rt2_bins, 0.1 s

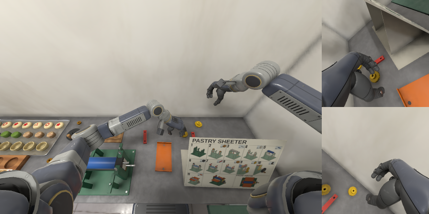R 512 -269 1141, 0 0 -100, 98 18 0, 41, tips 15 19 125, 24 74 126, 6 75 126, -10 40 66, -21 39 59. L 417 -87 952, -1 0 -100, 3 100 0, 41, tips 15 -19 124, 24 -74 126, 6 -75 125, -10 -40 66, -22 -39 60. Base. Head 0 48. Camera 113 -1 1529, 67 0 -75, 0 -100 0

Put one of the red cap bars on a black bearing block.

0 128 128 128 128 128 128 146 128 128 128 128 128 128 128 128 128 128 128 128 128 128 128 138 111 120 129 128 129 147 128 128 128 128 128 128 128 128 128 128 128 128 128 128 128 128 128 128 128 128
